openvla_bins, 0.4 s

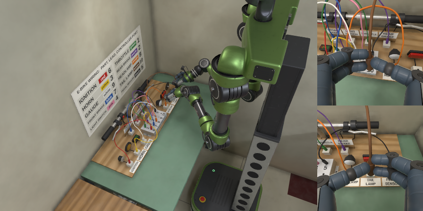R 115 -174 1810, -71 16 69, 39 -73 57, 3, tips 0 -9 127, 12 10 131, -12 12 132. L 48 -59 1703, -76 27 60, 36 -59 72, 3, tips 0 9 127, 12 -11 130, -12 -11 131. Base. Camera 1390, -7 -69 -72

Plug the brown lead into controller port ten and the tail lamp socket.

120 140 147 141 110 145 0 128 126 130 128 130 130 128 130 130 119 137 140 166 128 155 0 128 127 127 128 128 128 128 128 128 128 128 128
